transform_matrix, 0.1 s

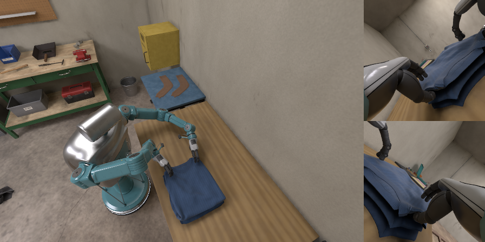R 506 -43 879, 44 -36 -82, 63 -53 57, 44, tips 15 17 124, 21 76 126, 5 76 126. L 656 88 876, 24 -52 -82, -35 74 -57, 44, tips 15 -17 124, 21 -77 126, 4 -76 125. Base. Camera 704 -497 1924, -15 65 -75, 98 20 -2
right matrix: 0.641 0.631 0.438 0.506 0.768 -0.526 -0.365 -0.043 0.000 0.570 -0.822 0.879; gripper: 0.044; thumb: 0.015 0.017 0.124; index: 0.021 0.076 0.126; middle: 0.005 0.076 0.126
left matrix: -0.905 -0.349 0.244 0.656 -0.426 0.743 -0.516 0.088 -0.002 -0.571 -0.821 0.876; gripper: 0.044; thumb: 0.015 -0.017 0.124; index: 0.021 -0.077 0.126; middle: 0.004 -0.076 0.125
base: 0.000 0.000 0.000

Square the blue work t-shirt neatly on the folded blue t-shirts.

right matrix: 0.640 0.631 0.438 0.507 0.768 -0.527 -0.364 -0.045 0.001 0.569 -0.822 0.880
left matrix: -0.905 -0.349 0.244 0.657 -0.426 0.743 -0.516 0.087 -0.001 -0.571 -0.821 0.877; middle: 0.004 -0.077 0.125
